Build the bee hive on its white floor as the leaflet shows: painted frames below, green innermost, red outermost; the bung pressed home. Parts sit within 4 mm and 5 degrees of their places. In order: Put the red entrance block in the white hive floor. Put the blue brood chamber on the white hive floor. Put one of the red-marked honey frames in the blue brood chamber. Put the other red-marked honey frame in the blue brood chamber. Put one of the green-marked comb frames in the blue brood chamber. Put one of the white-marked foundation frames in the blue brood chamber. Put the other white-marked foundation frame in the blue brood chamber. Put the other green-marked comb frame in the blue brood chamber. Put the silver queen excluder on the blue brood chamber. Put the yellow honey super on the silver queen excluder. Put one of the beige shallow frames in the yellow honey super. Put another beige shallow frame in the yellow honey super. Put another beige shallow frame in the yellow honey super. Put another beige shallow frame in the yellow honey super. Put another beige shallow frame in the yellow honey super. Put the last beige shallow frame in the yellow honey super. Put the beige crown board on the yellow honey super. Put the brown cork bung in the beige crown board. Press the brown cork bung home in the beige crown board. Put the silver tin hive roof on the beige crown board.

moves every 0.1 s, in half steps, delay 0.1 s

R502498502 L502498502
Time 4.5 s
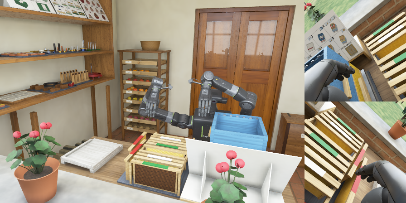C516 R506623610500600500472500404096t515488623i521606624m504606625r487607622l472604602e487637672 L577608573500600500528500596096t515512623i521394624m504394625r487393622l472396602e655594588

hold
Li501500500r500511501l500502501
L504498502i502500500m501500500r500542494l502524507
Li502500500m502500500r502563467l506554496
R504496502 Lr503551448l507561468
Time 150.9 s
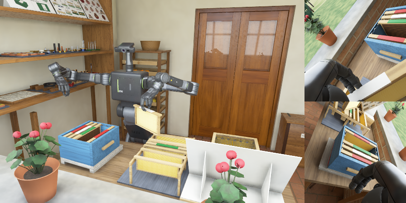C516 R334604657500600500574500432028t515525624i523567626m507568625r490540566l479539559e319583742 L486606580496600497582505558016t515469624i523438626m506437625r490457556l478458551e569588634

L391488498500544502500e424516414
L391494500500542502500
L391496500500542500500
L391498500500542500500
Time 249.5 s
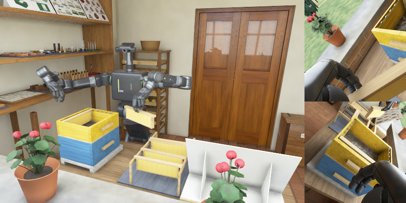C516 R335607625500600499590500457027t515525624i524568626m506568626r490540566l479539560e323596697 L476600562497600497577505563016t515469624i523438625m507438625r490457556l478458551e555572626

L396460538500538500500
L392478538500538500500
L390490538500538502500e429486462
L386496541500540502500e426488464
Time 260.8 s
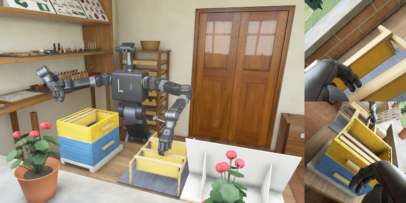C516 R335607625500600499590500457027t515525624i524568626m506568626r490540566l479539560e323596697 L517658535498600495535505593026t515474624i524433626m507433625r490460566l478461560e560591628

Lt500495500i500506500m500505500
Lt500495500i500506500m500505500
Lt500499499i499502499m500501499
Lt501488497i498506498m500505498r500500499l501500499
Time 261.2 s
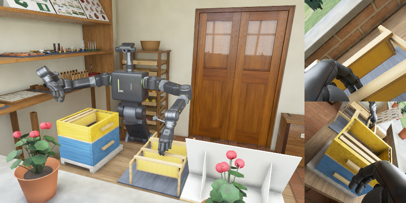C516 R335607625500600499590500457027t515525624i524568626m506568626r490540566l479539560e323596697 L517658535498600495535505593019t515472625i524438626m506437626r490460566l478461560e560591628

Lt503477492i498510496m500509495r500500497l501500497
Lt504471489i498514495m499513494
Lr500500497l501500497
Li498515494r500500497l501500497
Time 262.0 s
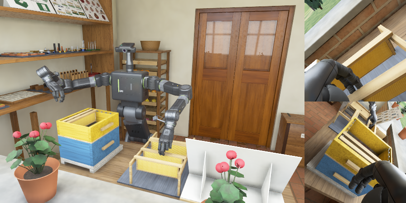C516 R335607625500600499590500457027t515525624i524568626m506568626r490540566l479539560e323596697 L517658535498600495535505593016t515469624i524438626m506438625r490460559l479461554e560591628

L500494502
L500490502r500499498l500499499
L500476502
L500456504e507482505
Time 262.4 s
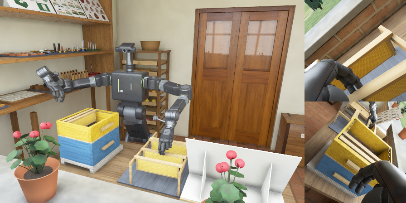C516 R335607625500600499590500457027t515525624i524568626m506568626r490540566l479539560e323596697 L517657535498600495535505593016t515469624i524438626m506437625r491459557l479460552e560591628

L498430502r499499499l500499499e507474505
L498406504e509472507
L492392505500504500500e509472507
L483388512500508500500r500498499l500499499e502468504
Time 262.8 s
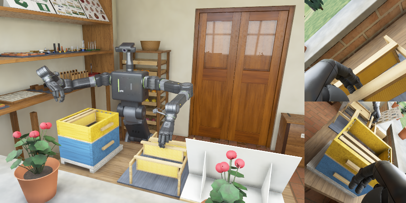C516 R335607625500600499590500457027t515525624i524568626m506568626r490540566l479539560e323596697 L517641535498600495536505593016t515469624i524438626m506437625r490459556l478459551e562586630

L464392518500514500500
L443402526500520500500
L423414535500528500500
L414422540500532500500
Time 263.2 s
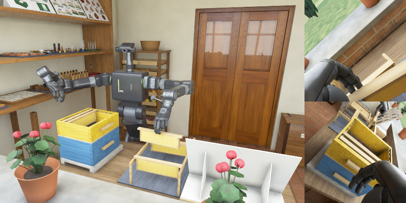C516 R335607625500600499590500457027t515525624i524568626m506568626r490540566l479539560e323596697 L507623539497600495547506588016t515469624i524438626m506437625r490457556l478458551e561581629

L410424542500536500500
L408424542500536500500
L408424542500536500500e470470479
L408426544500536500500
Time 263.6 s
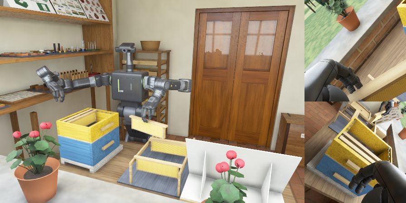C516 R335607625500600499590500457027t515525624i524568626m506568626r490540566l479539560e323596697 L490609547496600496566506575016t515469624i524438626m506437625r490457556l478458551e556577626

L406426545500536500500
L406436545500536500500
L402448545500538500500
L396462546500540500500
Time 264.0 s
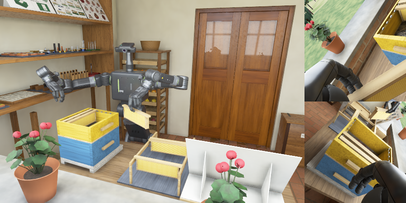C516 R335607625500600499590500457027t515525624i524568626m506568626r490540566l479539560e323596697 L471597555496600496583505556016t515469624i524438626m506437625r490457556l478458551e548572620

L393478548500540500500e438484469
L389490551502542500500e432486469
L389496551500542500500e428492470
L389498553500544500500e422498470
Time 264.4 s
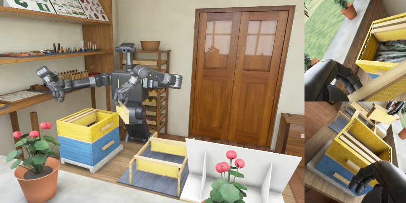C516 R334607625500600499590500457027t515525624i524568626m506568626r490540566l479539560e323596697 L450594564496600498595505531016t515469624i524438626m506437625r490457556l478458551e535569614

L389498553500544502500e416502471
L389498551500542502500e411500476
L389500551500542500500e403500481
L389498551500544500500e394500486
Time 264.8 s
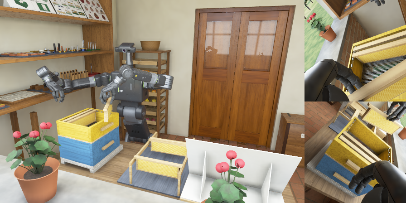C516 R334607625500600499590500457027t515525624i524568626m506568626r490540566l479539560e323596697 L428594573495600500600505503016t515469624i524438626m506437625r490457556l478458551e518569609

L389496553500544500500i497516494e384502491
L389498553500544502500e379502497
L395502550500540502500e380502505
L406508545500536500500
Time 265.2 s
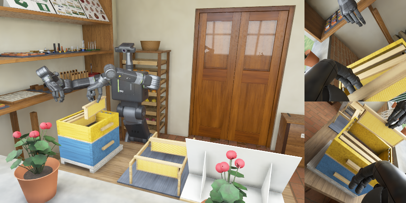C516 R334607625500600499590500457027t515525624i524568626m506568626r490540566l479539560e323596697 L406594582495600501596505474016t515469624i524438626m506438625r490457556l478458551e496569608

L425522534500530500500
L452538523500520500500
L475556513500512502500
L494566505
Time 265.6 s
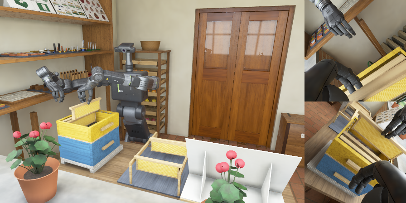C516 R334607625500600499590500457027t515525624i524568626m506568626r490540566l479539560e323596697 L394601587496600502591505460016t515469624i524438626m506437625r490457556l478458550e483573610

L502568502
L504562502e511530495
L502546504
L502530504
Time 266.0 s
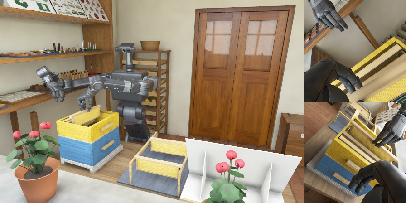C516 R334607625500600499591500457027t515525624i524568626m506568626r490540566l479539560e323596697 L394614587495600502591505459016t515469624i524438626m506438625r490457556l478458551e485579608

L502516502
hold
L504498500
hold
hold
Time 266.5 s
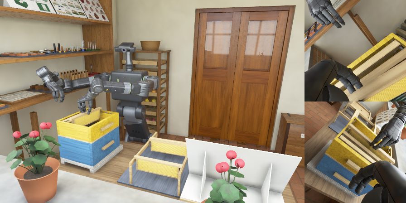C516 R334607625500600499590500457027t515525624i524568626m506568626r490540566l479539560e323596697 L394616587495600502591505459016t515469624i524438626m506438625r490457556l478458550e485580608

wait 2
L506496503
hold
L508498501
hold
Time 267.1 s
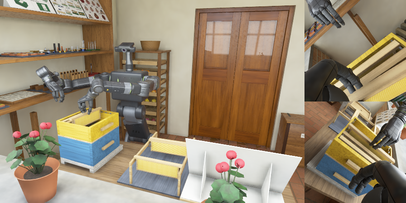C516 R334607625500600499590500457027t515525624i524568626m506568626r490540566l479539560e323596697 L394616587495600502591505459016t515469624i524438626m506438625r490457556l478458551e486581608

L504498502
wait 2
L502502502500498498500
L500506500500496498500
L500514500502494498500
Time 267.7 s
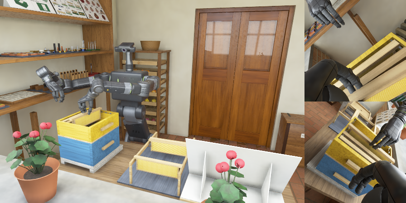C516 R334607625500600499590500457027t515525624i524568626m506568626r490540566l479539560e323596697 L394617587496600502591505460016t515469624i524438626m506438625r490457556l478458551e485581608

L502518500
L502518500
L504514500500498500500m500512495
hold
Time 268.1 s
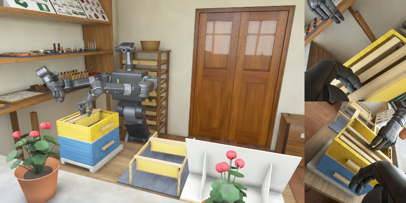C516 R334607625500600499590500457027t515525624i524568626m506568626r490540566l479539560e323596697 L394620587497600503592504462016t515469624i524438626m506437625r490457556l478458551e485583608

hold
hold
L502498502t503479493i497512496m499509497
L502500502t501493498i499504499m500503499
Lt500501500i500499500m500499500
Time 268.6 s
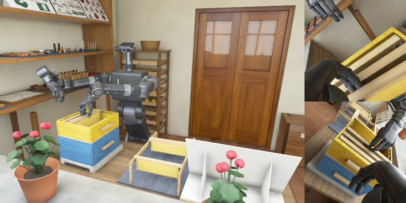C516 R334607625500600499590500457027t515525624i524568626m506568626r490540566l479539560e323596697 L394621587497600503593504463016t515469624i524438626m506437625r490457556l478458550e485583608

L502496502t500501500i501499500
L502494504t500501500i500498500m500498500
L502490504t500501500i500498500m500497500
L504484502t500503500i500496500m500496500
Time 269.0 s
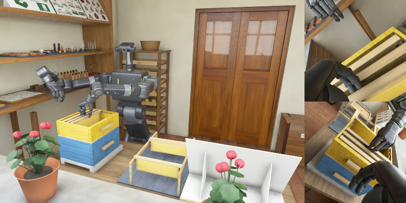C516 R334607625500600499590500457027t515525624i524568626m506568626r490540566l479539560e323596697 L394621587497600503593504463021t515472624i524436626m507435625r490457556l478458551e485583608

L504476502m500497500
L504464502i500497500r500501502l500501501
L504456502r500502506l501502505
L504466502r500502504l500502504
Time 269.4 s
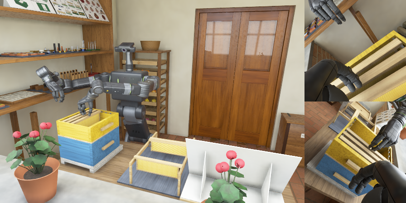C516 R334607625500600499590500457027t515525624i524568626m506568626r490540566l479539560e323596697 L394616587497600503593504463027t514474624i524432626m507432625r490458557l478459551e485580608

Lr500503504l501501506
L502496502r500501505
Li499500500l501500504
Lr500499503l500500502
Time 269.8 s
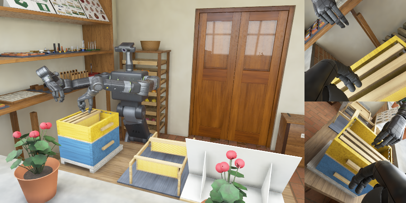C516 R334607625500600499590500457027t515525624i524568626m506568626r490540566l479539560e323596697 L394613587497600503593504463027t514475624i524432626m507432625r490460564l479461558e485579608

L510498499500498502500
L521498490500494502500r500500501
L544498475500484500500e545494493
L570498458500474500500e569492488
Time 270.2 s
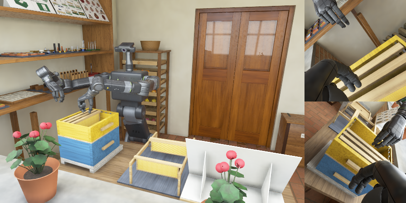C516 R334607625500600499590500457027t515525624i524568626m506568626r490540566l479539560e323596697 L396613586496600503593505465027t514475624i523432626m507432625r490460566l478461559e488579608

L590498444500464500500e591494490
L600498439500462500500e594498494
L604500436500460500500e595498500
L600498437500460500500
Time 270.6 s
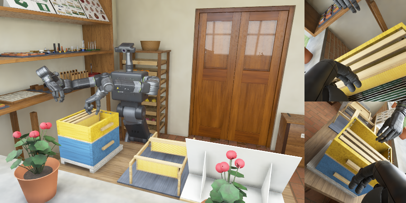C516 R335607625500600499591500457027t515525624i524568626m506568626r490540566l479539560e323596697 L413613575496600502599505487027t514475624i523432626m507432625r490460566l478461559e507578606

L600500437500460500500
L600498439500460500500
L602500436498460500500e568496511
L602502436500460500500e564492515
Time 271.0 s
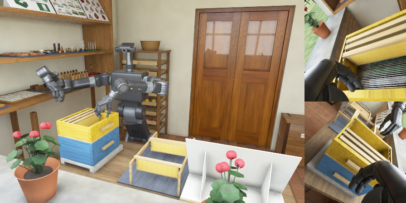C516 R334607625500600499590500457027t515525624i524568626m506568626r490540566l479539560e323596697 L431613563495600501599505514027t514475624i523432626m507432625r490460566l478461559e522578608

L600508437500460500500
L598518439500462500500
L594534441498464498500
L592544441500464498500
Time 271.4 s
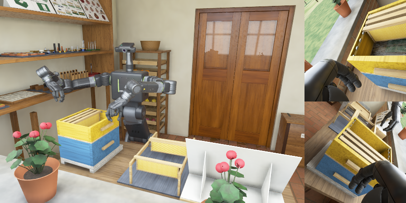C516 R334607625500600499590500457027t515525624i524568626m506568626r490540566l479539560e323596697 L450616551495600500592505539027t514475624i523432626m507432625r490460566l478461559e533579612

L588548444500464500500
L590552444500464500500e529516511
L590550444498464500500e527514511
L588548444498464500500e519514506
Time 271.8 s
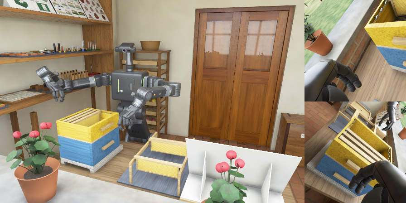C516 R335607625500600499590500457027t515525624i524568626m506568626r490540566l479539560e323596697 L468626539495600499580505560027t514475624i523432626m507432625r490460566l478461559e539582614

L588550444498464500500e515518506
L588550442498464498500
L588550444498464498500
L588550444500464500500
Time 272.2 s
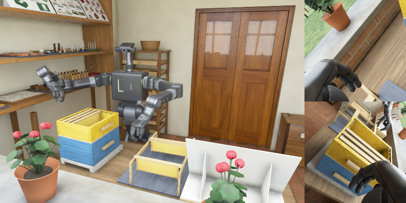C516 R335607625500600499590500457027t515525624i524568626m506568626r490540566l479539560e323596697 L485636528496600497564505577027t514475624i523432626m507432625r490460566l478461559e541586615

L588550444500464500500
L586550444498464500500
L577552451498468498500
L560552461498474498500
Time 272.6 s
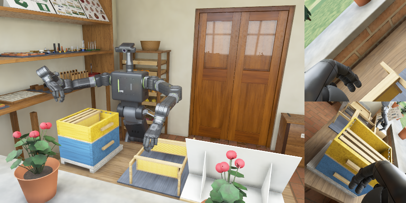C516 R335607625500600499590500457027t515525624i524568626m506568626r490540566l479539560e323596697 L502646517497600496543505590027t514475624i523432626m507432625r490460566l478461559e538591614

L540546475500484498500
L519534490498492500500
L506520499
hold
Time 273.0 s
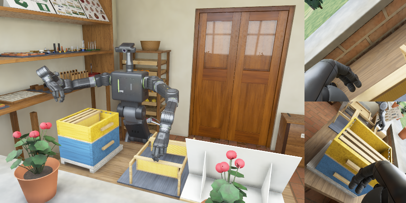C516 R335607624500600499590500457027t515525624i524568626m506568626r490540566l479539560e323596697 L509655512497600495534505594027t514475624i523432626m507432625r490460566l478461559e535596612

hold
hold
hold
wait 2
L498496502
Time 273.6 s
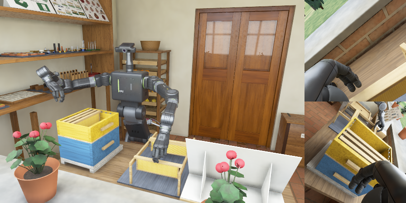C516 R335607625500600499590500457027t515525624i524568626m506568626r490540566l479539560e323596697 L508655512498600495534506594027t514475624i523432626m507432625r490460566l478461559e534596612

hold
hold
L498498504
hold
hold
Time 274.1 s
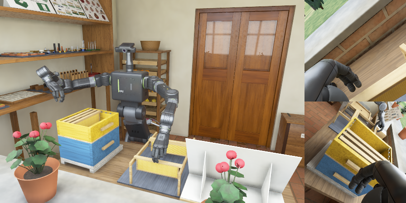C516 R335607625500600499590500457027t515525624i524568626m506568626r490540566l479539560e323596697 L508655513498600495534506594027t514475624i523432626m507432625r490460566l478461559e534596612

L504496504
L505496506500500498500
hold
L502500504
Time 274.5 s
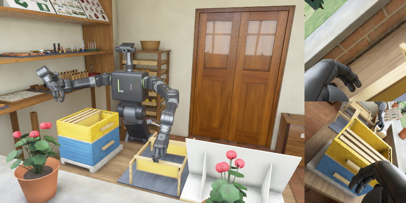C516 R335607625500600499590500457027t515525624i524568626m506568626r490540566l479539560e323596697 L509655513499600495535505594027t514475624i523432626m507432625r490460566l478461559e535595613

L502506504e496498498
L500514504
L500512502
L500510502
